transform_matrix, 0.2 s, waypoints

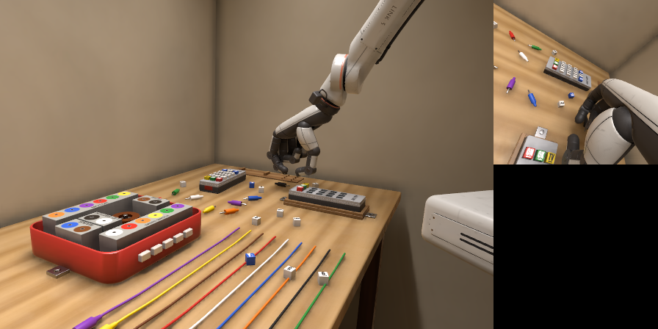R 592 213 51, -4 -1 -100, 88 48 -4, 12, tips 25 43 154, 25 90 157, 9 62 105, -14 57 92, -30 56 84. Base. Camera -249 635 281, 92 -32 -21, -32 -95 3
matrix: -0.476 0.878 -0.038 0.592 0.879 0.476 -0.013 0.213 0.007 -0.040 -0.999 0.051; gripper: 0.012; thumb: 0.025 0.043 0.154; index: 0.025 0.090 0.157; middle: 0.009 0.062 0.105; ring: -0.014 0.057 0.092; little: -0.030 0.056 0.084
base: 0.000 0.000 0.000

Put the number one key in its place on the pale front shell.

matrix: -0.438 0.898 -0.045 0.608 0.899 0.438 -0.019 0.217 0.003 -0.049 -0.999 0.052; thumb: 0.025 0.042 0.155; index: 0.025 0.091 0.157; ring: -0.014 0.057 0.094
